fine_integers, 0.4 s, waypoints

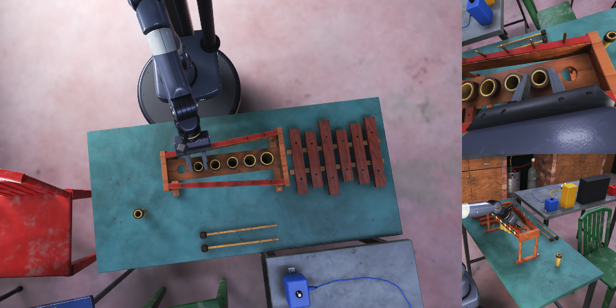R 495 64 201, 73 4 -68, 6 -100 1, 38. Base. Camera 587 160 1306, -11 2 -99, 13 99 0
49459,6437,20067,-28597,-941,-12539,3805,0,0,0

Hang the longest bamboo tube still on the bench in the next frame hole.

49461,6444,20049,-28603,-948,-12534,5305,6,2,6
